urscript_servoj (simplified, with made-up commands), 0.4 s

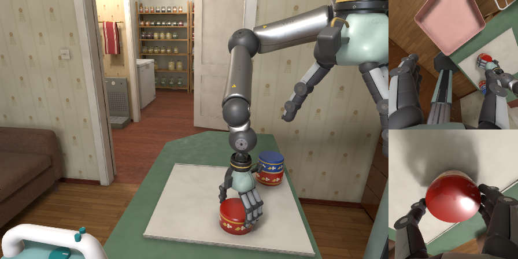R joints 67 59 -106 98 -56 -16 35, 426 -359 59, 0 0 -100, -1 100 0, 103, tips 0 -61 146, 23 56 147, 0 59 147, -23 56 147. L joints 123 -10 -117 70 -70 41 -101, 554 -85 441, 0 0 -100, 0 -100 0, 126, tips 0 76 145, 23 -74 147, 0 -74 147, -23 -74 147. Torso joints 900. Base. Camera 932 54 564, -59 -73 -36, -78 63 0
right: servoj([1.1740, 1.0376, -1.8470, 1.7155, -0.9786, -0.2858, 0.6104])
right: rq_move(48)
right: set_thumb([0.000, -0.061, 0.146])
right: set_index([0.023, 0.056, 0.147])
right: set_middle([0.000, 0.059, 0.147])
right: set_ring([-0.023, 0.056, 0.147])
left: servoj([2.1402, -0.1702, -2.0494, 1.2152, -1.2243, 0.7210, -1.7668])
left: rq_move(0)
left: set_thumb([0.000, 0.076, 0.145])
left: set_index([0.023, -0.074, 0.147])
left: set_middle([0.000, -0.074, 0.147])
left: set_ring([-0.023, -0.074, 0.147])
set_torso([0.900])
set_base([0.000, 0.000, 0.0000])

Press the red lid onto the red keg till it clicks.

right: rq_move(84)
right: set_thumb([0.000, -0.032, 0.145])
right: set_index([0.023, 0.042, 0.147])
right: set_middle([0.000, 0.041, 0.148])
right: set_ring([-0.023, 0.041, 0.147])
set_base([0.000, 0.000, -0.0004])
